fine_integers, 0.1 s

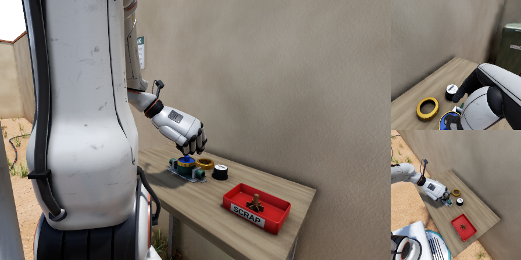R 421 247 883, 49 24 -84, 44 -90 0, 18, tips 21 38 177, 22 93 178, 9 62 95, -14 58 83, -31 58 76. Camera 6 -232 1099, 65 73 -22, 76 -65 6
42101,24714,88328,-28181,-6556,-8377,1795,2149,3832,17670,2160,9284,17843,927,6231,9505,-1391,5753,8344,-3147,5795,7602

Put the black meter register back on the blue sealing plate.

43908,20943,88472,-28423,-5906,-8601,3638,2153,2399,17670,2166,10750,17843,926,5967,10162,-1395,5801,8864,-3082,5772,7831
